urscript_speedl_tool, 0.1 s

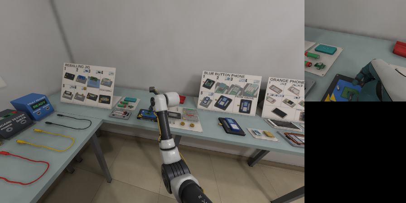R 4 409 546, -54 84 9, 18 1 98, 7, tips 15 31 124, 15 62 125, 7 44 74, -10 40 66, -21 39 59. Base. Camera 461, 3 53 85, 100 -5 0

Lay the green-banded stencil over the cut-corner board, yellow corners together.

speedl(in_tool([-0.059, 0.040, -0.098, 0.00, 0.00, 0.00]), a=5)
rq_move(179)
set_thumb([0.000, -0.010, 0.000])
set_index([0.000, 0.010, 0.000])
set_middle([0.000, 0.000, 0.000])
set_ring([0.000, 0.000, 0.000])
set_little([0.000, 0.000, 0.000])
set_base([0.000, 0.000, 0.00])
